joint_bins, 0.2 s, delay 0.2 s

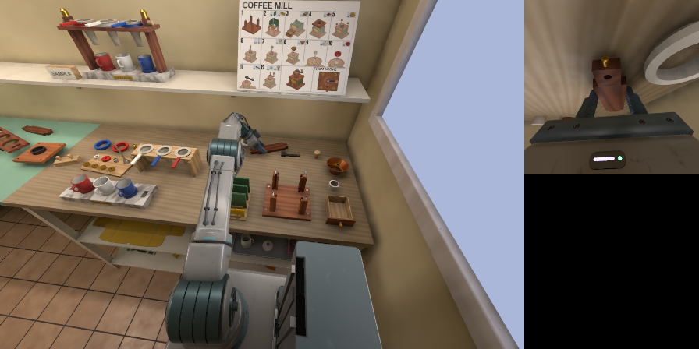R joints 84 73 7 38 -49 68 -85, 29 -755 879, -58 -21 -79, 35 -94 -1, 49. Torso joints 520. Base. Head -83 46. Camera -67 70 1533, 8 -69 -72, -99 -12 0

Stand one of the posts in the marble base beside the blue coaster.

131 114 137 146 119 129 134 91 128 128 128 128 128 128
